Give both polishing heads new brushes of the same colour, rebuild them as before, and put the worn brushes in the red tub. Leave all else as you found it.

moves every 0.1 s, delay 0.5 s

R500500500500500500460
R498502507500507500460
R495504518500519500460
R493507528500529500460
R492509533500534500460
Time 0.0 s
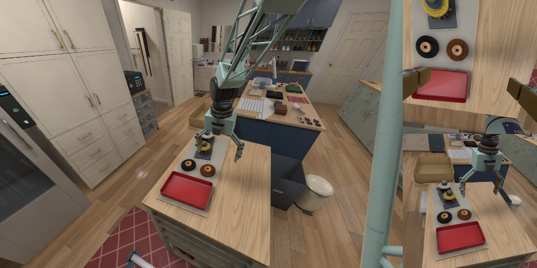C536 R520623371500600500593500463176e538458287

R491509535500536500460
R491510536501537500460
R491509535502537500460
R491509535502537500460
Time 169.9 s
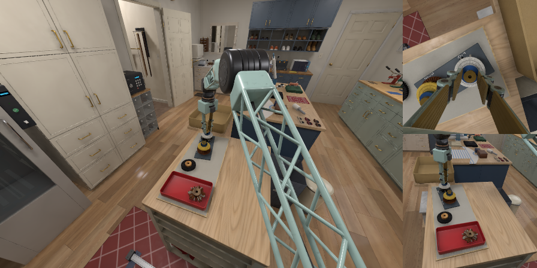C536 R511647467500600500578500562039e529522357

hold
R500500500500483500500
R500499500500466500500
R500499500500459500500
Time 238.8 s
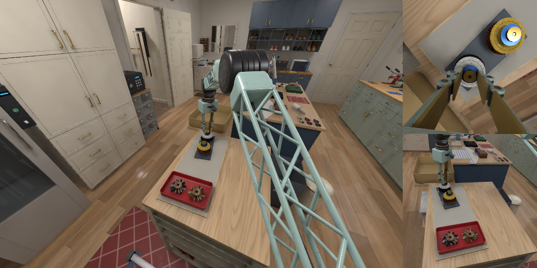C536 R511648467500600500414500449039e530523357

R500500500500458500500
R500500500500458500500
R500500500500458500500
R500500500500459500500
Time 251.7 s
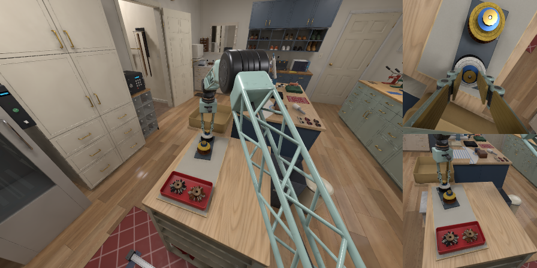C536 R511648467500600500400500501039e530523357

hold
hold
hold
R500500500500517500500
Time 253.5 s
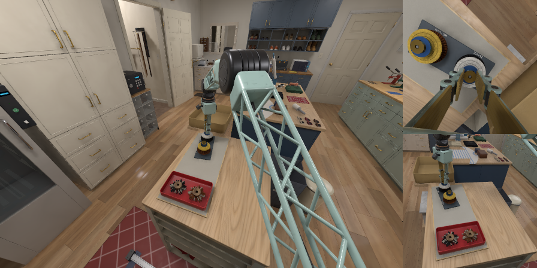C536 R511648467500600500487500599029e530523357

R500500500500542500500
R500500500500542500500
R500500500500542500500
R500500500500542500500
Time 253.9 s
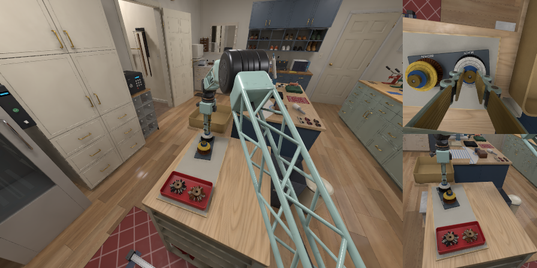C536 R511648467500600500554500584029e529523357

R500500500500542500500
R500500500500542500500
R500500500500541500500
R500500500500542500500
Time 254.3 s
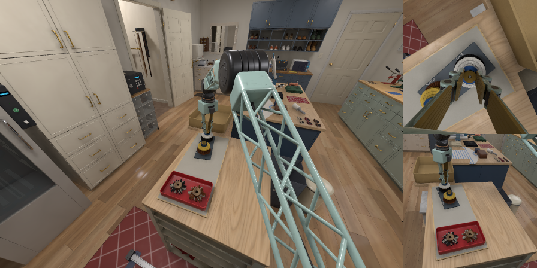C536 R511648467500600500593500536029e529523357

R500500500500542500500
R500500500500541500500
R500500500500542500500
R500500500500542500500
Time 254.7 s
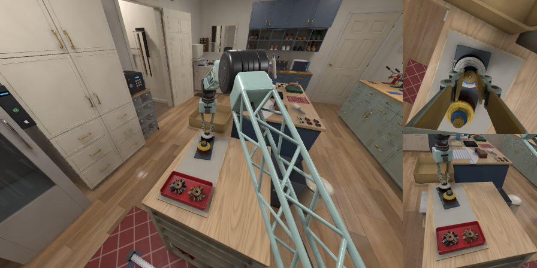C536 R511649467500600500597500475029e529523357

R500500500500542500500
R500500500500542500500
R500500500500542500500
R500500500500542500500
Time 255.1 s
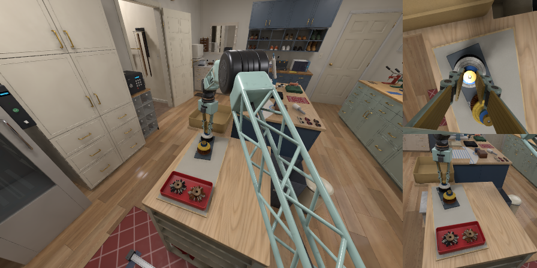C536 R511649467500600500564500423029e529523357

R500500500500541500500
R500500500500542500500
R500500500500542500500
R500500500500542500500
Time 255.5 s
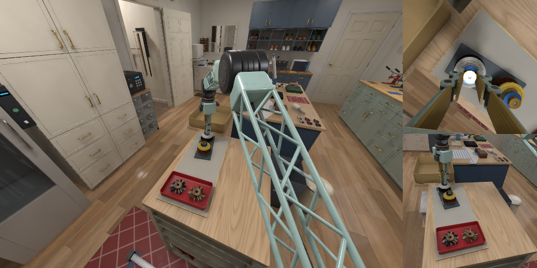C536 R511649467500600500507500400029e529523358

R500500500500542500500
R500500500501542500500
R500500500501536500510
R500500500500521500500
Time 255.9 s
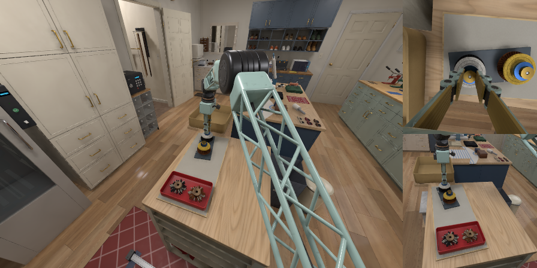C536 R511649467500600500454500411029e529523358

hold
hold
hold
hold
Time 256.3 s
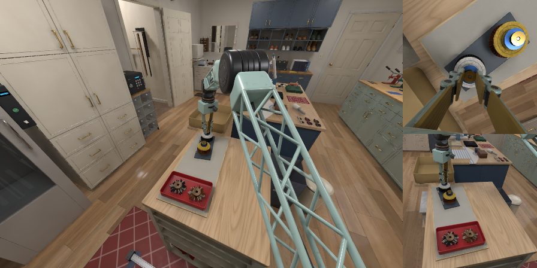C536 R511649467500600500411500454029e530523357

R500500500500483500500
R500500500500466500500
R500500500500459500500
R500500500500459500500
R500500500500459500500
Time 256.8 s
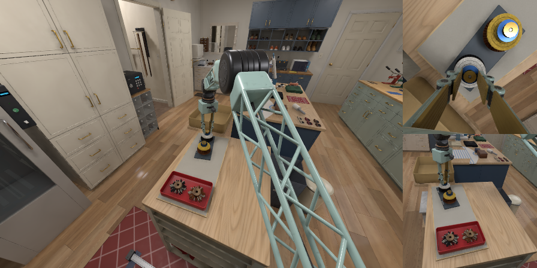C536 R511649467500600500407500465039e530523357

R500500500500459500500
R500500500500459500500
R500500500500459500500
R500500500500460500500
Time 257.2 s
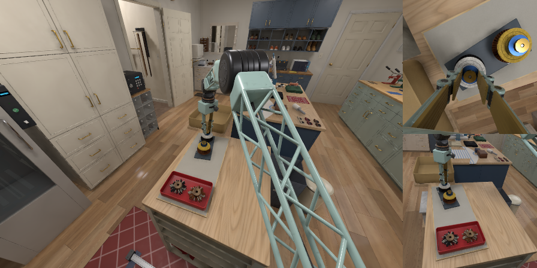C536 R511649467500600500433500426039e529523357

R500500500500460500500
R500500500500459500500
R500500500500459500500
R500500500500460500500
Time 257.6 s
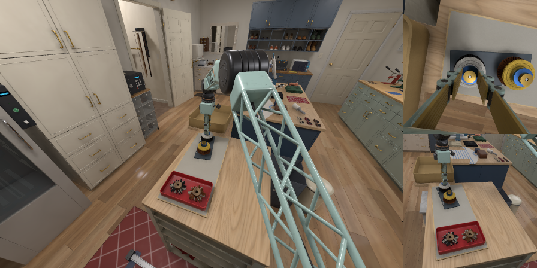C536 R511649467500600500488500401039e530523357

R500500500500460500500
R500500500500459500500
R500500500500459500500
R500500500500460500500
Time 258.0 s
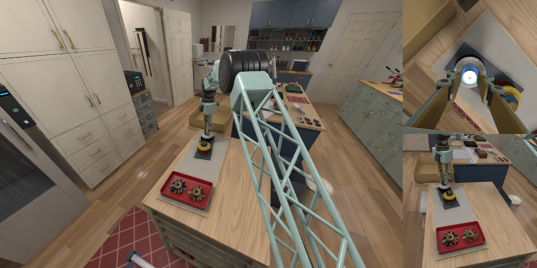C536 R511649467500600500547500411039e530523357

R500500500500460500500
R500500500500459500500
R500500500500459500500
R500500500500462500500
